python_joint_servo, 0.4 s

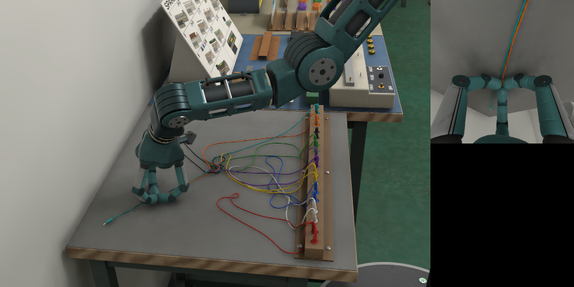R joints -22 33 55 -32 -74 -88, 584 168 1, 12 21 -97, -51 85 12, 4, tips 0 -10 136, 9 5 137, -9 5 137. Torso joints 709. Base. Camera 292 978 677, 16 -83 -54, -99 -16 -6
arm.servo_j([-0.388, 0.574, 0.965, -0.567, -1.295, -1.544])
arm.gripper.move(0.004)
arm.move_thumb(0.000, -0.010, 0.136)
arm.move_index(0.009, 0.005, 0.137)
arm.move_middle(-0.009, 0.005, 0.137)
torso.move(0.709)
base.move(0.000, 0.000, 0.000)

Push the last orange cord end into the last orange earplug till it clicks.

arm.servo_j([-0.389, 0.574, 0.956, -0.565, -1.289, -1.541])
arm.gripper.move(0.000)
arm.move_thumb(0.000, -0.005, 0.133)
arm.move_index(0.002, 0.002, 0.132)
arm.move_middle(-0.002, 0.002, 0.131)
